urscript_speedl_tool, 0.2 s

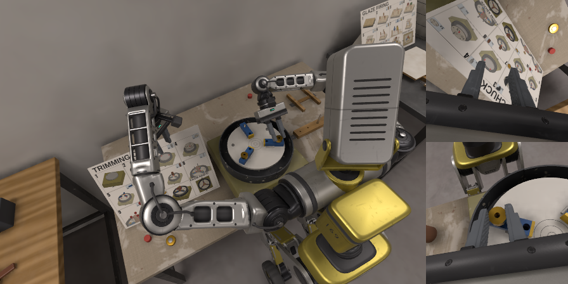R 172 706 522, 28 65 -71, -93 0 -37, 25. L -231 573 422, 0 100 0, -47 0 -88, 37. Base. Camera 895, -10 80 59, 99 12 0

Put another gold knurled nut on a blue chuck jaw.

speedl(in_tool([0.000, 0.000, 0.000, 0.00, 0.00, 0.00]), a=5) # right
rq_move(169) # right
speedl(in_tool([0.000, 0.000, 0.000, 0.00, 0.00, 0.00]), a=5) # left
rq_move(169) # left
set_base([0.000, 0.000, 0.00])
